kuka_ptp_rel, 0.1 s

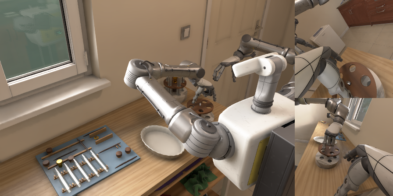R joints 59 85 -49 93 142 -76 -45, 559 -367 1025, -24 28 -93, 35 92 18, 104, tips 9 -10 133, 25 112 135, 6 113 135, -11 113 131. L joints 102 32 -86 108 111 -40 -17, 494 -154 983, 1 1 -100, 27 96 1, 74, tips 9 11 133, 17 -113 134, 6 -47 84, -11 -43 77. Torso joints 669. Base. Camera -424 741 1799, 73 -42 -54, -51 -86 -1

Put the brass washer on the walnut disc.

L: PTP_REL {A1 0.01, A2 -0.04, A3 0.03, A4 -0.06, A5 0.02, A6 -0.03, A7 -0.01}
L: GRIP(73.5)
L: SET_middle({middle_x -0.1, middle_y -0.1, middle_z -1.1})
